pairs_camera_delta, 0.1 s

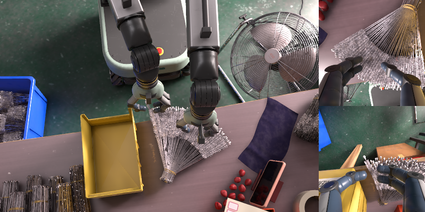R -30 12 990, 2 54 84, 100 -7 2, 20, tips 0 -19 129, 12 18 131, -12 18 131. L 115 74 958, 3 42 91, -100 -5 6, 42, tips 0 30 145, 12 -29 147, -12 -29 146. Camera 1717, 0 -31 -95

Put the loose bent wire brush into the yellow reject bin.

R: position x=+0 y=+4 z=+6 rotation rx=+0.0 ry=+0.1 rz=+0.2 grip=+1 thumb thumb_x=+0 thumb_y=+0 thumb_z=+0 index index_x=+0 index_y=+1 index_z=+0 middle middle_x=+0 middle_y=+1 middle_z=+0 | L: position x=+0 y=+2 z=+5 rotation rx=+0.0 ry=+0.1 rz=-0.1 grip=+2 thumb thumb_x=+0 thumb_y=+2 thumb_z=+1 index index_x=+0 index_y=+0 index_z=+0 middle middle_x=+0 middle_y=+0 middle_z=+0
